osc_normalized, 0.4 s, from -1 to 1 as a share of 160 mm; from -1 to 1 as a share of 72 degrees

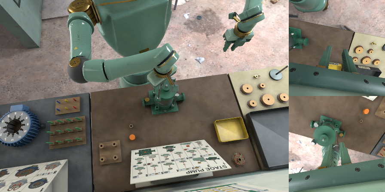R 448 -51 365, 0 -1 -100, 27 -96 1, 16. L 388 355 315, -1 0 -100, 30 95 0, 29. Base. Camera 727 -230 1078, -34 13 -93, 40 92 -2

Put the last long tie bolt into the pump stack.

[-0.007, -0.001, -0.177, 0.000, 0.000, 0.000, 1.00, 0.000, 0.000, 0.000, 0.000, 0.000, 0.000, 0.48, 0.000, 0.000, 0.000]
